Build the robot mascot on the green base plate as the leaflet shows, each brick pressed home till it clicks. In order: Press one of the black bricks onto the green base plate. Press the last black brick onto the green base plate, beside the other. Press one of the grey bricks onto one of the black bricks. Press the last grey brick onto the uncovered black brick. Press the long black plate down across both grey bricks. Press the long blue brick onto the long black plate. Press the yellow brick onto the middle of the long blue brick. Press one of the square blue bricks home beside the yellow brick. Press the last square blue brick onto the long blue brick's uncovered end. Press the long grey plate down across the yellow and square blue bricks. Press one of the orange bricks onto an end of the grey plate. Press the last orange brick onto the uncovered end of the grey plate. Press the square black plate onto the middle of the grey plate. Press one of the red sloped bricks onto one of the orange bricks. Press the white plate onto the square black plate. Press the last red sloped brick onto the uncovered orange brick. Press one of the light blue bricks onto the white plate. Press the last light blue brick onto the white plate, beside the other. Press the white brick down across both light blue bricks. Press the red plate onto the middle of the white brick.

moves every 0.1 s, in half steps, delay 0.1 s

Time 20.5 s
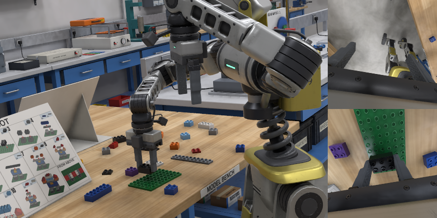C513 R474648666500600500580500440046e492582736 L509565550500600500479500598110e558543509

R499518498
R500510500
hold
hold
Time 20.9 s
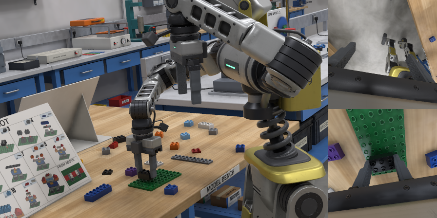C513 R474651665500600499579500438046e491584734 L509565550500600500479500598110e558543509

hold
R500500500
R499502498502502499500
hold
R500504500500500500500
R499506503
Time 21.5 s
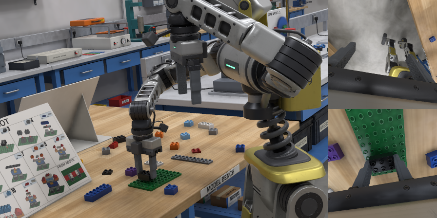C513 R474652665500600500578500438046e491585734 L509565550500600500479500598110e559543509

R500510500
R500510500
R500508500
R500508500
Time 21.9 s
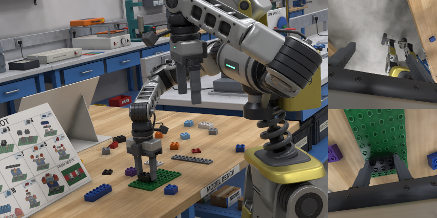C513 R474653665500600500578500438046e491585734 L509565550500600500479500598110e558543509

R500512500
R500520500
R500526500
R500528500
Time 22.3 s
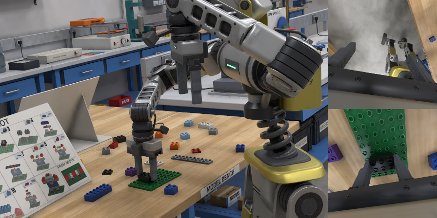C513 R474653665499600501578501438046e491585733 L509565550500600500479500598110e559543509

hold
hold
R501510502
R500502500499500498524
R500500500
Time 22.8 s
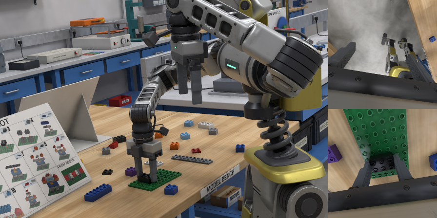C513 R474654665500600500578501438046e491586733 L509565550500600500479500598110e559543509

hold
hold
R500498500
R500486500
